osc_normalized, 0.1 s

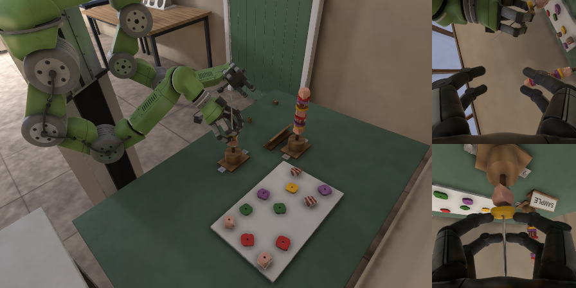R 493 -5 133, 70 -1 -71, 3 100 1, 29, tips 18 -23 131, 18 22 131, -18 9 127, -18 -10 126. L 463 189 214, 41 -87 28, 62 4 -79, 60, tips 18 38 139, 18 -38 138, -18 -38 138, -18 38 139. Base. Camera 649 -670 670, -26 72 -65, 96 28 -7

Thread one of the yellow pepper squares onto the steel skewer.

[-0.001, 0.000, -0.013, 0.000, 0.000, 0.000, 0.78, 0.000, 0.000, 0.000, 0.000, 0.000, 0.000, 0.000, 0.000, 0.000, 0.000, 0.000, 0.000, 0.000, 0.000, 0.000, 0.000, 0.000, 0.000, 0.05, 0.000, 0.000, 0.000, 0.000, 0.000, 0.000, 0.000, 0.000, 0.000, 0.000, 0.000, 0.000, 0.000, 0.000, 0.000]
